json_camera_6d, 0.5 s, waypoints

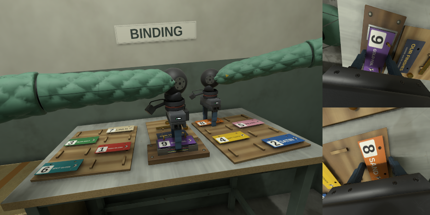R 238 66 752, 7 95 31, -23 -28 93, 69. L 54 118 542, 8 95 30, -11 -29 95, 55. Camera 331, -7 -95 -30
{"right": {"position": [0.238, 0.066, 0.752], "rotation": [-0.971, 0.134, -0.196, -0.227, -0.283, 0.932], "gripper": 0.069}, "left": {"position": [0.054, 0.118, 0.542], "rotation": [-0.991, 0.107, -0.086, -0.114, -0.295, 0.949], "gripper": 0.055}}

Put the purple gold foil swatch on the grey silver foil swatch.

{"right": {"position": [0.237, 0.066, 0.752], "rotation": [-0.971, 0.134, -0.196, -0.227, -0.283, 0.932], "gripper": 0.052}, "left": {"position": [0.053, 0.118, 0.542], "rotation": [-0.990, 0.108, -0.086, -0.114, -0.294, 0.949], "gripper": 0.070}}
